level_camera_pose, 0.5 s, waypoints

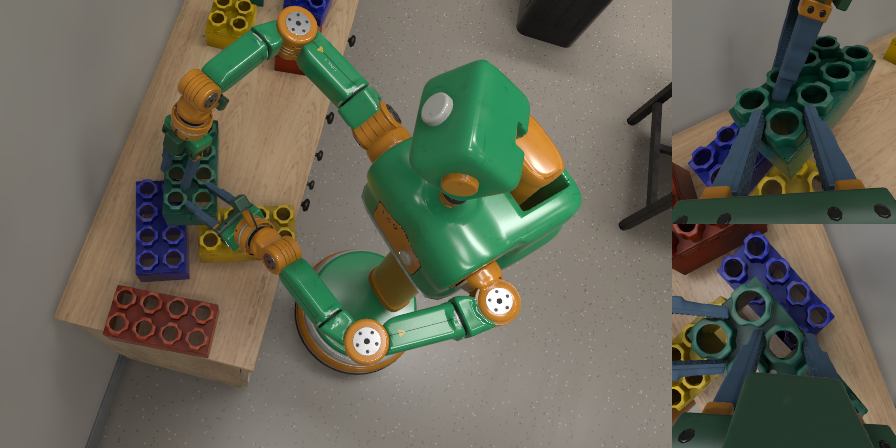R -150 1094 463, -24 93 -27, -74 0 67, 42. L -97 1091 417, -65 47 60, 68 -1 74, 42. Camera 1285, 14 94 32, 99 -14 0
R463774366476593473426500567042 L476773354435547560568499574042

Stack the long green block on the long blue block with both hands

R449775347477593472422500563033 L462775337432548556564499577032
